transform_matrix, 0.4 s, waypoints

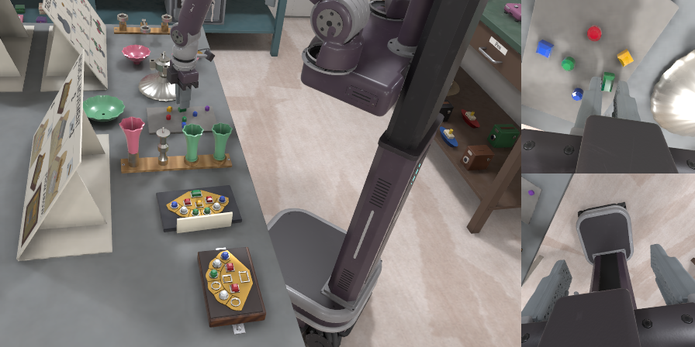R 343 -69 334, 0 0 -100, 0 -100 0, 94. L 475 191 41, 1 0 -100, 89 -45 1, 18. Base. Camera -296 1208 906, 32 -68 -66, -84 -52 13
right matrix: 1.000 0.000 -0.002 0.343 0.000 -1.000 -0.001 -0.069 -0.002 0.001 -1.000 0.334; gripper: 0.094
left matrix: 0.453 0.891 0.007 0.475 0.892 -0.453 -0.003 0.191 0.000 0.008 -1.000 0.041; gripper: 0.018
base: 0.000 0.000 0.000

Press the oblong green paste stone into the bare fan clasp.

right matrix: 1.000 0.000 -0.001 0.343 0.000 -1.000 -0.001 -0.069 -0.001 0.001 -1.000 0.334
left matrix: 0.453 0.891 0.007 0.476 0.891 -0.453 -0.003 0.192 0.000 0.008 -1.000 0.028
